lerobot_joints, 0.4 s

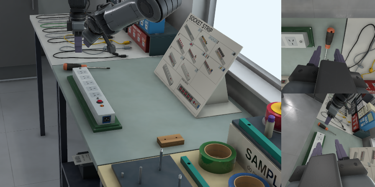R joints 26 51 -95 120 8 -22 -7, 266 -14 229, 34 73 -59, 87 0 50, 46. L joints 36 41 -77 91 -62 -38 -85, 350 215 106, 0 0 -100, 51 86 0, 46. Torso joints 696. Base. Camera -618 -1310 786, 59 67 -44, 77 -64 5
{"right_j1.pos": 25.6, "right_j2.pos": 51.0, "right_j3.pos": -94.6, "right_j4.pos": 119.8, "right_j5.pos": 8.1, "right_j6.pos": -21.6, "right_j7.pos": -6.7, "right_grip.pos": 48, "left_j1.pos": 36.5, "left_j2.pos": 41.1, "left_j3.pos": -77.4, "left_j4.pos": 91.2, "left_j5.pos": -61.9, "left_j6.pos": -37.8, "left_j7.pos": -84.8, "left_grip.pos": 49, "t1.pos": 696.4, "forward.pos": 0.0, "left.pos": 0.0, "turn_left.pos": 0.0}

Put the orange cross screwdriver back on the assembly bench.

{"done": true}
